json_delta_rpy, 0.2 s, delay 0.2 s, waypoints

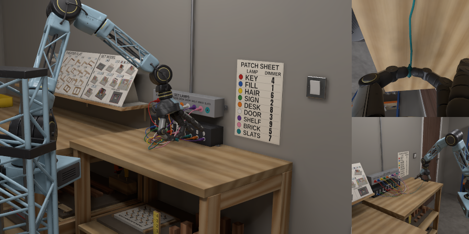R 521 -359 102, -1 -26 -97, 90 -43 11, 4, tips 0 -17 157, 30 122 159, 0 11 160, -30 126 156. Base. Camera -1297 -1089 573, 91 37 -19, 38 -93 1

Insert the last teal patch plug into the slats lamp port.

{"arm": {"position": {"x": 89.4, "y": 3.1, "z": 42.9}, "rotation": {"roll": -1.8, "pitch": -7.4, "yaw": 28.3}, "grip": 0.00, "thumb": {"thumb_x": 0.0, "thumb_y": 22.3, "thumb_z": -15.7}, "index": {"index_x": 0.0, "index_y": 3.7, "index_z": -3.7}, "middle": {"middle_x": 0.0, "middle_y": -34.0, "middle_z": -28.1}, "ring": {"ring_x": 0.0, "ring_y": -0.1, "ring_z": 0.2}}, "base": {"forward": -0.3, "left": 0.0, "turn_left": 0.0}}
